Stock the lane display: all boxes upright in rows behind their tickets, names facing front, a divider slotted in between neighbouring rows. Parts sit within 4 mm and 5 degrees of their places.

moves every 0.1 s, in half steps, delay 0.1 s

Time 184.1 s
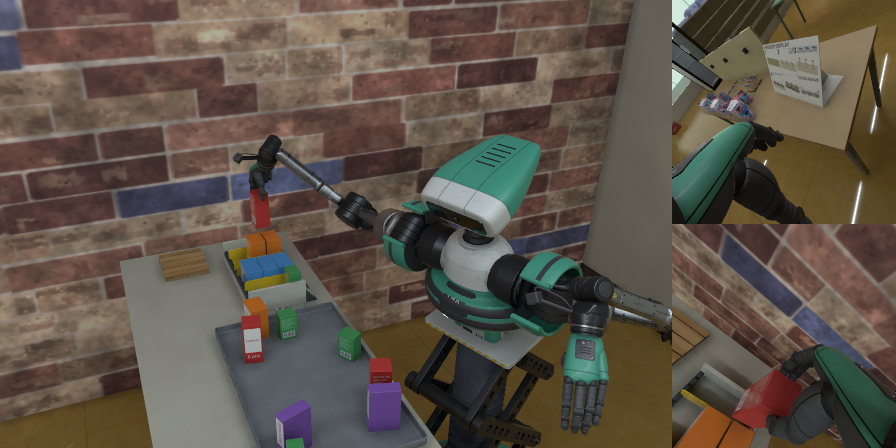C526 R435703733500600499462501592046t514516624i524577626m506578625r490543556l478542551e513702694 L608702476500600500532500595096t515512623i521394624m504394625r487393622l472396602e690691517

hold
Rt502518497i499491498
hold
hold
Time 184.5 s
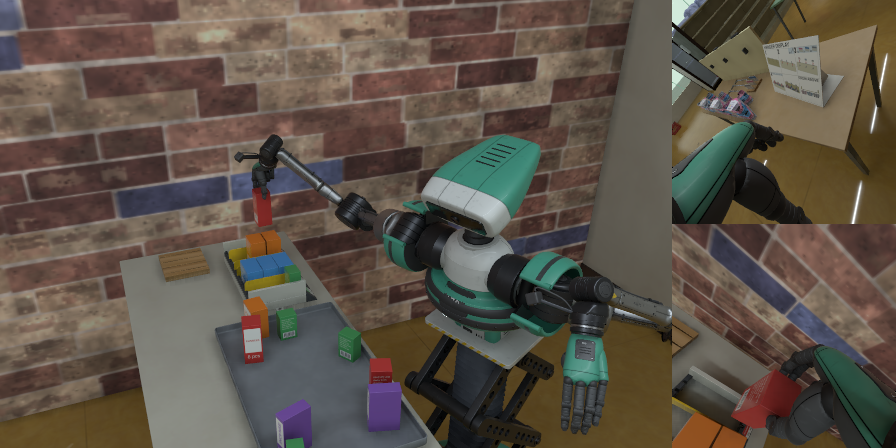C526 R436703735500600500463500593046t514516624i524577625m506577625r490543556l478542551e513703694 L608702476500600500532500595096t515512623i521394624m504394625r487393622l472396602e690691517

hold
R500494497
hold
hold
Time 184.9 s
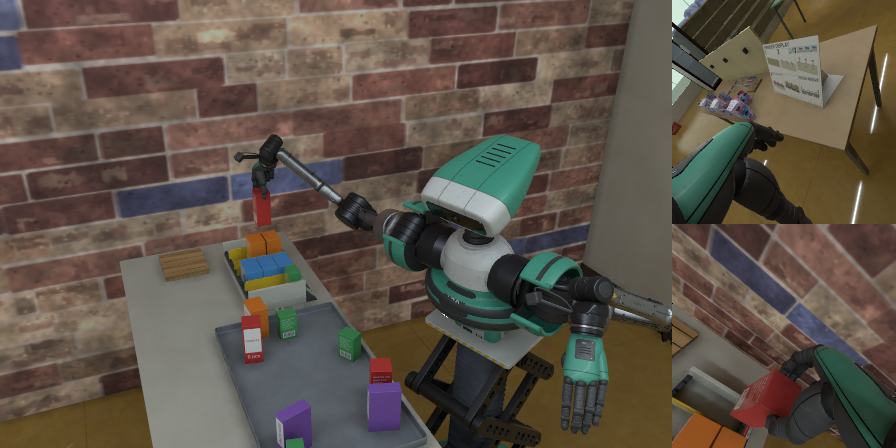C526 R436703734500600500463500593046t515516625i524577625m506577625r490543556l478542551e513702694 L608702476500600500532500595096t515512623i521394624m504394625r487393622l472396602e690691517

hold
R502502497
R502512494498502499500
R502528494
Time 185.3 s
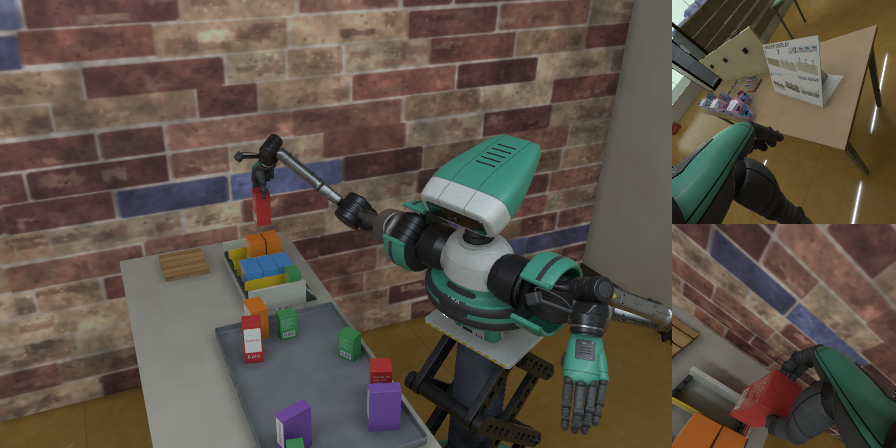C526 R436703734500600500463500593046t515516625i524577625m506577625r490543556l478542551e513703694 L608702476500600500532500595096t515512623i521394624m504394625r487393622l472396602e690691517

R501544498
R502558501
R503566500
R503568500e523534503
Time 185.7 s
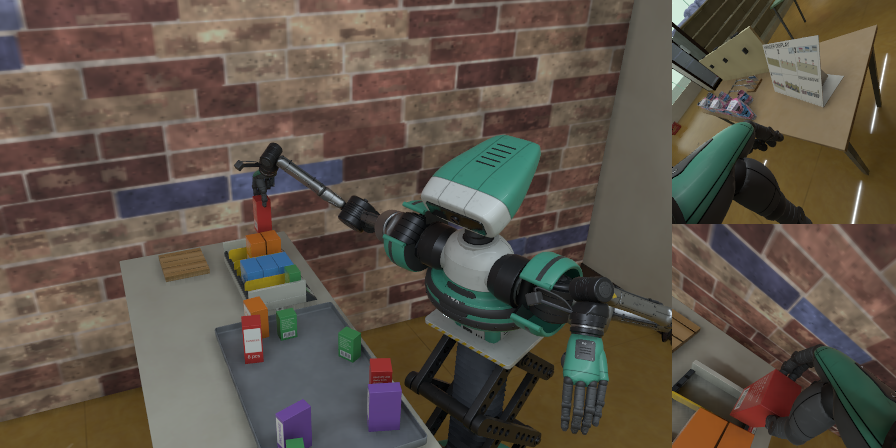C526 R436711734501600500464500593046t515516625i524577625m506577625r490543556l478542551e516706695 L608702476500600500532500595096t515512623i521394624m504394625r487393622l472396602e690691517

R501566498e520534500
R501558498
R503548500
R504536501
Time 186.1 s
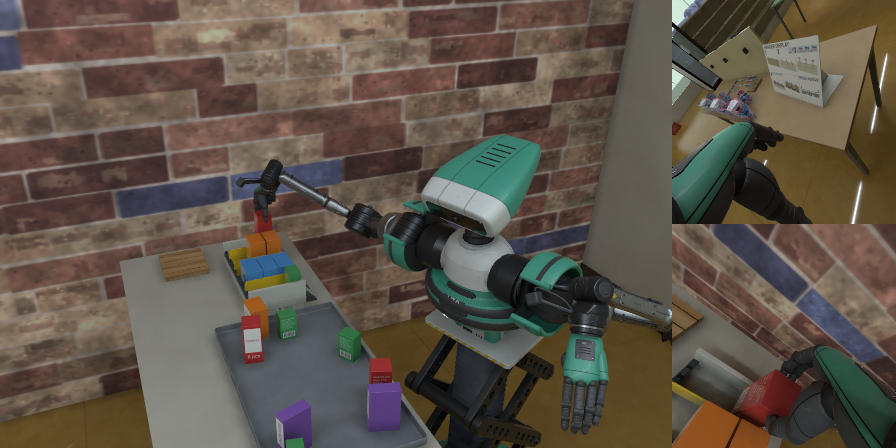C526 R436725734501600500464500593046t515516625i524577625m506577625r490543556l478542551e521713696 L608702476500600500532500595096t515512623i521394624m504394625r487393622l472396602e690692517

R504528501
R503516500
Rt503518497
hold
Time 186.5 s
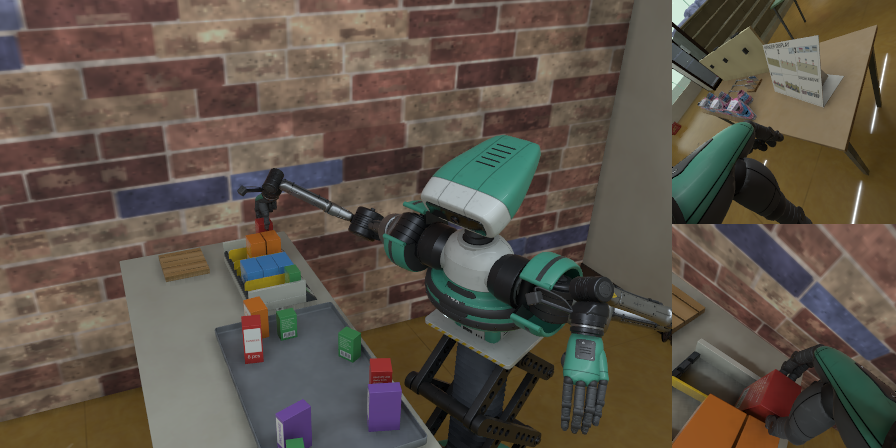C526 R437732734501600500464500593046t515516624i524577625m506577625r490543556l478542551e523715696 L608702476500600500532500595096t515512623i521394624m504394625r487393622l472396602e690692517

hold
hold
R499496504499498502500
R498494506499496502500
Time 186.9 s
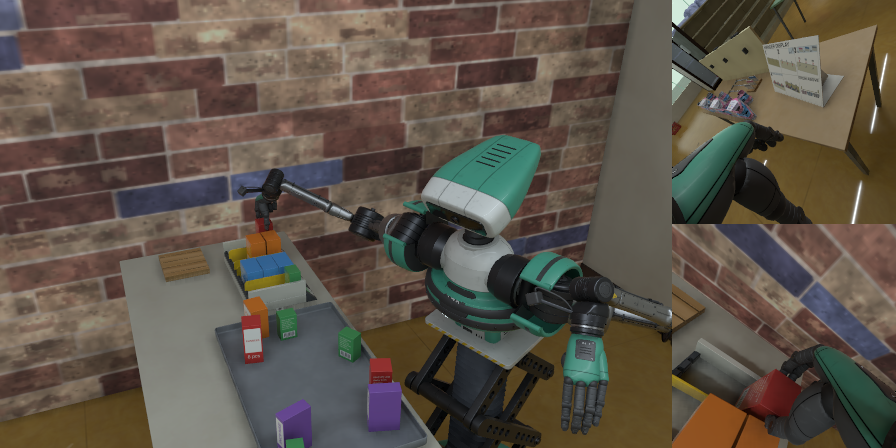C526 R437732734501600500464501593046t515516625i524577625m506577625r490543556l478542551e523715696 L608702476500600500532500595096t515512623i521394624m504394625r487393622l472396602e690692517

R499498504
R500502500
hold
Rt500518497
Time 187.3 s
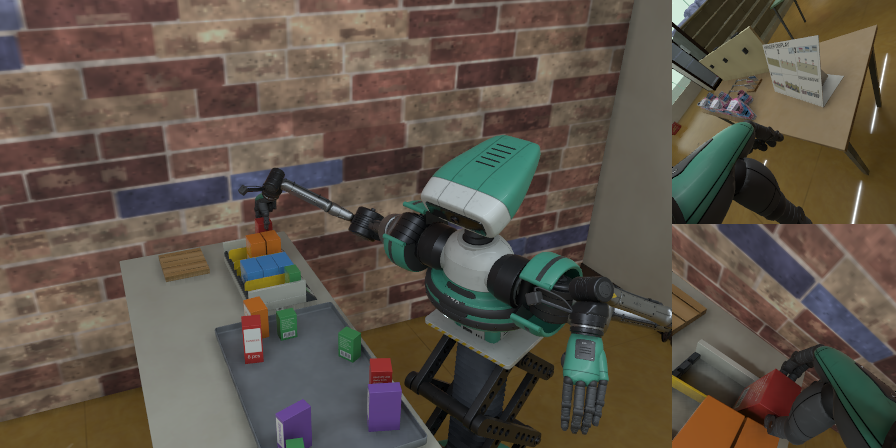C526 R436732735500600499462501593046t516516625i524577625m506577625r490543556l478542551e524715696 L608702476500600500532500595096t515512623i521394624m504394625r487393622l472396602e690692517

hold
hold
Rt500509499i500495500m500496499
Rt501500500i500500501m500499500
Rt500499500i500501500m500501500
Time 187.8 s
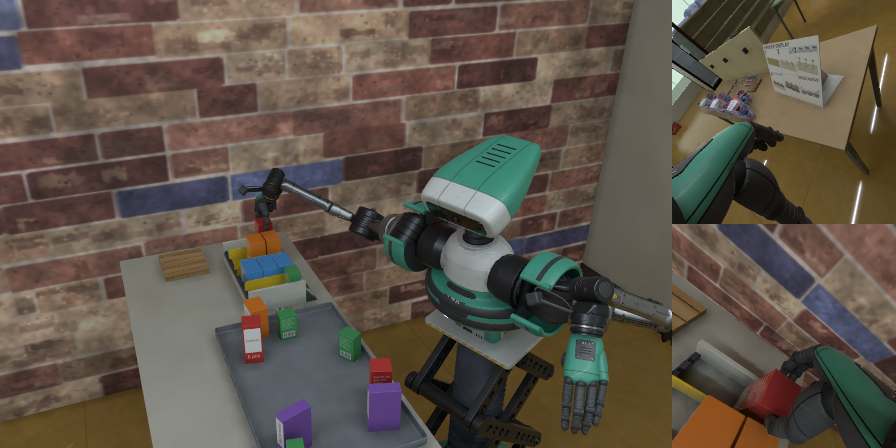C526 R436732734500600499463501593047t516516625i524578625m506578625r490543556l478542551e524715696 L608702476500600500532500595096t515512623i521394624m504394625r487393622l472396602e690692517

R500498500t500498500i500501500m500501500
R500488500t500498500i500502499m500502500
R500476500t500497500i500503500m500503500
R500462497500498500500t499492500i500508500m500508500r500499502l501498502
